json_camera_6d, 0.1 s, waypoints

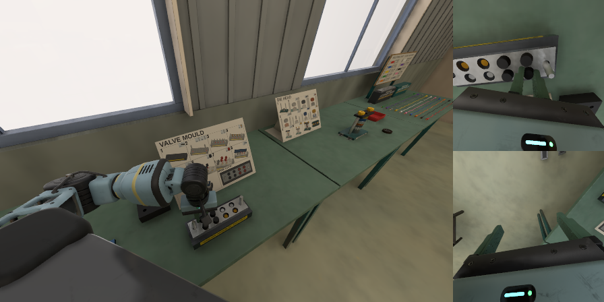R 466 125 159, 0 79 62, -94 -21 27, 110. L -88 244 549, 0 79 61, -98 10 -14, 18. Base. Head 20 38. Camera 598, 0 -79 -61
{"right": {"position": [0.466, 0.125, 0.159], "rotation": [-0.343, 0.580, -0.739, -0.939, -0.211, 0.271], "gripper": 0.110}, "left": {"position": [-0.088, 0.244, 0.549], "rotation": [0.173, 0.604, -0.778, -0.985, 0.102, -0.139], "gripper": 0.018}, "base": [0.000, 0.000, 0.000], "head": [0.350, 0.662]}

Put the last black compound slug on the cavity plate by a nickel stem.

{"right": {"position": [0.466, 0.125, 0.160], "rotation": [-0.345, 0.577, -0.740, -0.939, -0.213, 0.271], "gripper": 0.110}, "left": {"position": [-0.088, 0.244, 0.549], "rotation": [0.167, 0.600, -0.783, -0.986, 0.102, -0.132], "gripper": 0.028}, "base": [0.000, 0.000, 0.000], "head": [0.342, 0.671]}
